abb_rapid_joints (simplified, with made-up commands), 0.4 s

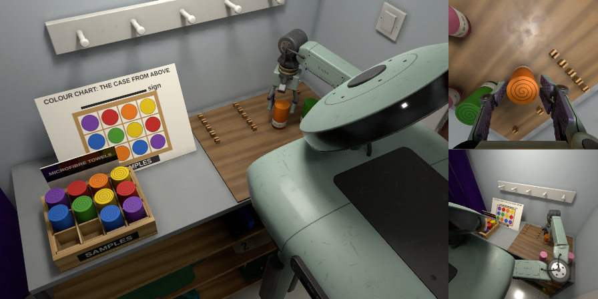R joints 81 104 -76 100 -74 101 -111, 651 -237 890, 0 0 -100, 73 69 0, 64. Torso joints 544. Base. Camera -128 406 1709, 60 -32 -73, -45 -89 2
MoveAbsJ [81.3,103.9,-75.9,100.1,-73.6,100.9,-111.2], v10, fine, tool0;
g_MoveTo 63.7;
Set_torso [544.4];
Set_base [0.0,0.0,0.0];

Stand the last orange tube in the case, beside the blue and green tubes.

MoveAbsJ [81.4,103.4,-76.5,100.6,-74.1,100.4,-111.1], v20, fine, tool0;
g_MoveTo 43.6;
